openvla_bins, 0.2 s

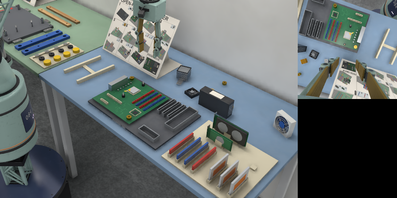R -2 -229 1596, -2 79 61, -82 -36 44, 72. Base. Camera 1744, 1 -79 -61

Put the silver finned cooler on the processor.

162 115 122 128 121 122 104 128 128 128
